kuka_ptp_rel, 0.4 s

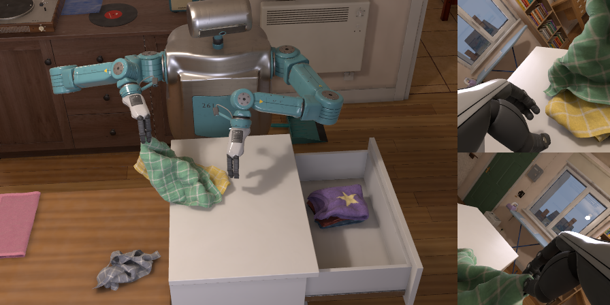R joints 117 68 -74 128 71 -71 50, 507 -231 411, 36 9 -93, 90 24 37, 0, tips 15 33 123, 21 45 124, 4 44 124. L joints 101 24 -77 113 58 -94 75, 505 32 274, 2 0 -100, -99 17 -2, 36, tips 15 -22 124, 21 -72 125, 4 -72 125. Torso joints 241. Base. Camera 1986 -29 1600, -76 2 -65, 5 100 -2

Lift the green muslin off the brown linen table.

R: PTP_REL {A1 -0.10, A2 0.07, A3 -0.05, A4 0.03, A5 -0.06, A6 0.10, A7 -0.01}
L: PTP_REL {A1 -3.39, A2 -3.91, A3 -3.87, A4 -1.97, A5 -5.70, A6 -0.41, A7 5.87}
L: GRIP(35.9)
